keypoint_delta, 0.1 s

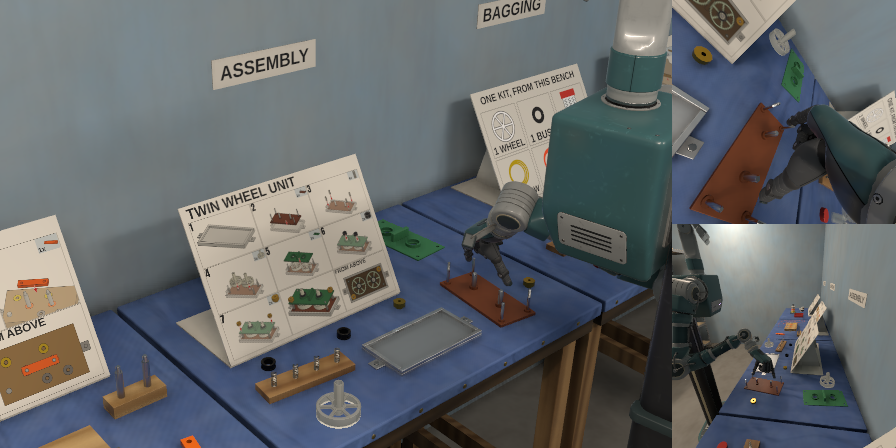R 313 906 1619, 26 95 16, -54 0 84, 72, tips 15 -12 123, 16 105 124, 6 44 74, -10 40 67, -22 39 60. Base. Camera 980, 0 45 89, 100 -1 0

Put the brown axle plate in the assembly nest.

R501508500498501504503501497t500500500i500500500m500500500r500500500l501500500 B500500500
